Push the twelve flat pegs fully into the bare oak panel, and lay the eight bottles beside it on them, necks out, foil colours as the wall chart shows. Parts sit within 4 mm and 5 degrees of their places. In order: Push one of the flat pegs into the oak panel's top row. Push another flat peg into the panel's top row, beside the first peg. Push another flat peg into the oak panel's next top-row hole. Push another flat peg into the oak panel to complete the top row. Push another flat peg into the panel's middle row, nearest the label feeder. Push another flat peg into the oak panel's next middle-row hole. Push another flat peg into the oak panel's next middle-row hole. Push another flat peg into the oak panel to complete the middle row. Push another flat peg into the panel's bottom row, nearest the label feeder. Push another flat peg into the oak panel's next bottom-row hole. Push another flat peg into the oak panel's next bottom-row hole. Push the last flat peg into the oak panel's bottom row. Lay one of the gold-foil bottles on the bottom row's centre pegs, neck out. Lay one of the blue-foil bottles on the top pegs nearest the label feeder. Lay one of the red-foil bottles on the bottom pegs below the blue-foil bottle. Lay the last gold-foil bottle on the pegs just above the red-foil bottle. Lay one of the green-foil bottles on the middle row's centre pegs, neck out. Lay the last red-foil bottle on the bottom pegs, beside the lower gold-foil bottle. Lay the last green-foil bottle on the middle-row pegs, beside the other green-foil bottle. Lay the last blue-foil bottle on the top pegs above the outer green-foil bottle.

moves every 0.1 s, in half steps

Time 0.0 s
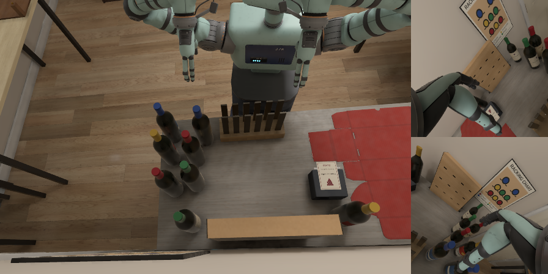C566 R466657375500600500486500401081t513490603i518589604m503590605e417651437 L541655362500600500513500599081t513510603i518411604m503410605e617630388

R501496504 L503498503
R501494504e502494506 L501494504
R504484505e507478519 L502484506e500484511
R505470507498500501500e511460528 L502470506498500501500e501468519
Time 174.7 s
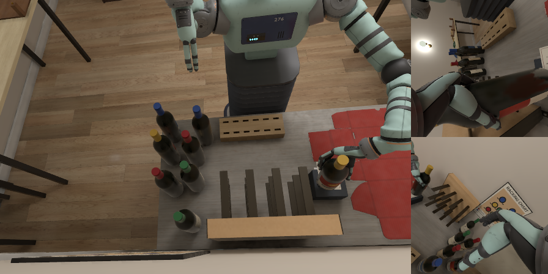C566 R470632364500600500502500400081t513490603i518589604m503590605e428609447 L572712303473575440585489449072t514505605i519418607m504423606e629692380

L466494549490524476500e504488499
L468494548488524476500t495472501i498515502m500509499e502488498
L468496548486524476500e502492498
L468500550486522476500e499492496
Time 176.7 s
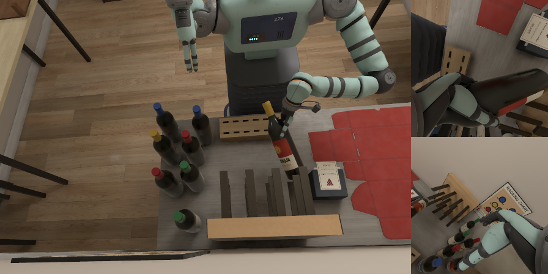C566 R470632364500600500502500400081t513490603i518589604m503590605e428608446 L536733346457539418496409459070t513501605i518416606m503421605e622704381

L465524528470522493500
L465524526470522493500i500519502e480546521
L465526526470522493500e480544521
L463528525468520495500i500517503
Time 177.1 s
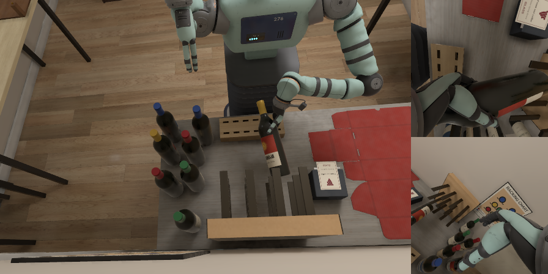C566 R470632364500600500502500400081t513490603i518589604m503590605e428608446 L527739351445524420487403480070t512501605i518416606m503421605e617714385

L457530526469518497500
L452532525469516497500
L452528523477512499500t495479501i499518503
L459518520485506499500
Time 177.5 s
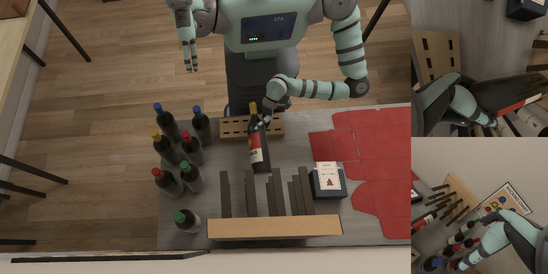C566 R470632364500600500502500400081t513490603i518589604m503590605e428608446 L516747355437511423485401498070t511501605i518416606m503420605e610721388

L478506513
hold
L502494502t497479501m503516500
hold
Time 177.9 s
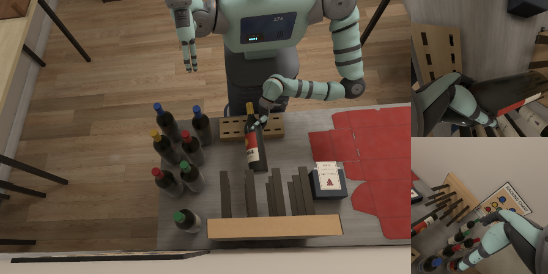C566 R470632364500600500502500400081t513490603i518589604m503590605e428608446 L514748356437511423484401499070t511500606i518416606m503419605e607723388

L503494497
L505496476494502499500
L508500453490504500500
L508500435
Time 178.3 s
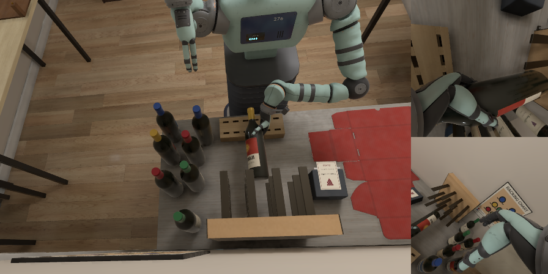C566 R470632364500600500502500400081t513490603i518589604m503590605e428608446 L515749349436509424485401502070t511500606i518416606m503419606e609720386

L508500426494500499500
L507498424494500499500
L505496425
L505496425t497480501i499519503m502517499
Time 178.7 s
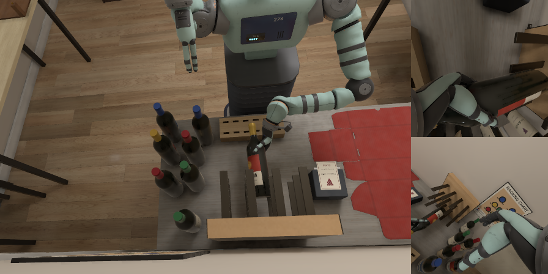C566 R470632364500600500502500400081t513490603i518589604m503590605e428608446 L515750331436508424485401502070t512500606i518416606m503419606e608713380

L505496425
L504496429
L505496433
L506498443
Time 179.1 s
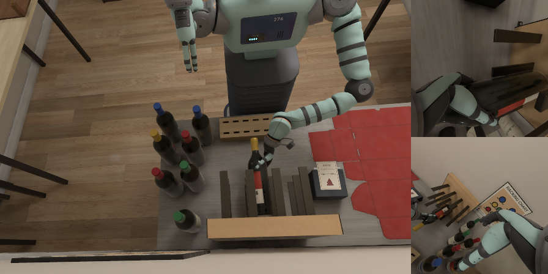C566 R470632364500600500502500400081t513490603i518589604m503590605e428608446 L516751315436508424485401503070t512500606i518415606m503420606e604706375

L504498456e485498495
L505498470494500499500e487504499
L504502481t497485501i499515503m502512500e489504498
L505504493494498499500t499495500i500505501m501504500e492508502
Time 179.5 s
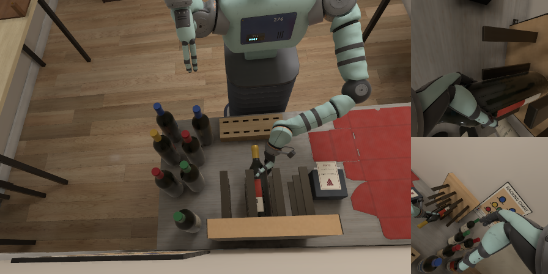C566 R470632364500600500502500400081t513490603i518589604m503590605e428609446 L516753309436507424484401504071t511501605i517415606m503419606e601706374

L505506497494498499500t501500500i501500500m500499500
Lt501501500i501499500
Lt502501500m500498500
L502498500498500500500t501502500m500498500
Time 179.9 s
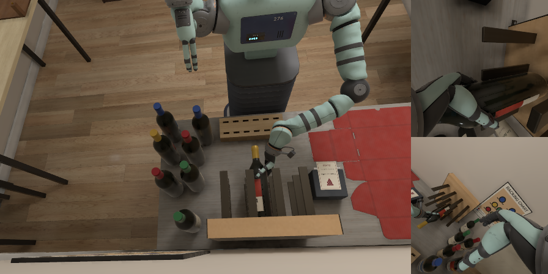C566 R470632365500600500503500400081t513490603i518589604m503590605e428608446 L516754308436506423484401506076t512503605i518413605m502417606e601707374

Lt501503499i500501500m500497500
L501498504502500500500
L501498506504500499500t500501500
L501498506504500501500t500502500i500499500m500497500
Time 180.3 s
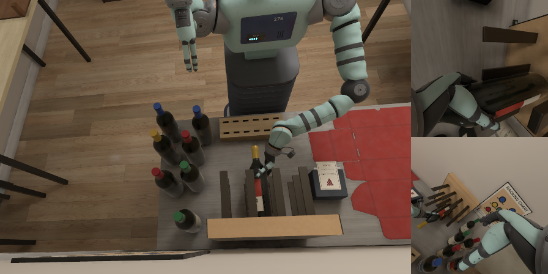C566 R470632364500600500502500400081t513490603i518589604m503590605e428608446 L516754309436507424484401504079t512506604i518414605m502414606e601707374

L501496506506500501500t500503500i500498500m501496500
L501496504t500503499i500498499
hold
hold
hold
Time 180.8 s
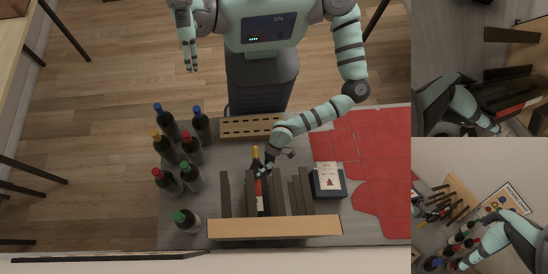C566 R470632364500600500502500400081t513490603i518589604m503590605e428608446 L516754309436509424484401502081t512509604i518413605m503411606e601706374

L523492530i500498499
L546488557
L556484573504500501500
L555478580511500502500t501501500
